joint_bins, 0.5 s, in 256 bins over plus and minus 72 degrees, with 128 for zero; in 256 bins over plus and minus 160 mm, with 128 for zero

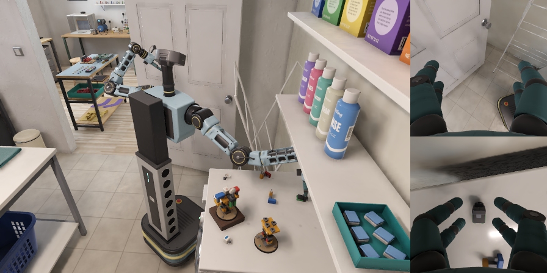R joints -1 59 61 59 28 -100 87, 228 -789 75, 12 -18 -98, -87 -50 -1, 45, tips 19 -31 131, 19 30 131, -19 30 131, -19 -30 131. L joints 104 116 -49 121 -60 89 -93, 319 415 401, 71 -22 -66, -31 -95 -2, 112, tips 19 66 131, 19 -66 131, -19 -66 131, -19 66 131. Torso joints 680. Base. Camera -754 -1056 958, 60 59 -54, 69 -72 -1

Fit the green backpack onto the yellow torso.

129 128 127 126 128 130 128 103 128 128 128 128 128 128 128 128 128 128 128 128 128 128 128 128 128 128 128 255 128 128 128 128 128 128 128 128 128 128 128 128 128 128 128 128
